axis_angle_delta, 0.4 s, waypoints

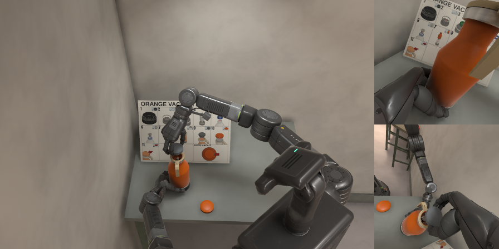R 570 -53 262, 0 1 -100, -16 99 1, 47, tips 15 16 124, 24 78 125, 6 78 125, -10 43 56, -22 42 51. L 568 -40 25, -21 -78 -59, -97 26 1, 85, tips 15 2 125, 23 -98 125, 6 -98 125, -10 -43 56, -22 -42 51. Base. Camera -180 473 1418, 53 -41 -74, -65 -76 -4

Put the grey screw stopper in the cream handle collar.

right position: -0.1 -0.1 -0.2; gripper: 3.2; thumb: 0.1 2.1 -0.4; index: -0.1 -1.1 -0.2; middle: 0.0 -1.2 -0.3; ring: 0.0 0.0 0.0; little: 0.0 0.0 0.0
left position: 0.0 0.0 0.1; rotation: 0.05 0.99 0.14 0.1; gripper: 7.0; thumb: 0.2 -3.1 0.0; index: -0.1 1.3 0.2; middle: 0.0 1.7 -0.1; ring: 0.0 0.0 0.0; little: 0.0 0.0 0.0
base: 0.0 0.0 0.0
